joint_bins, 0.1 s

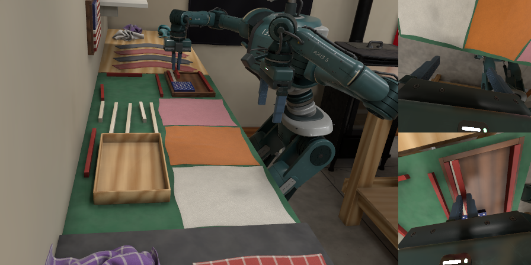R joints 82 72 -76 121 -89 96 -44, 376 -307 67, 0 0 -100, -100 -5 0, 11. L joints 101 108 -69 132 110 -115 28, 219 420 172, 0 0 -100, 0 -100 0, 110. Torso joints 317. Base. Camera 582 1309 535, -18 -88 -43, -98 17 8

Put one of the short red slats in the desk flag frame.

126 128 127 128 126 126 128 19 128 128 128 128 128 128 128 255 128 128 128 128
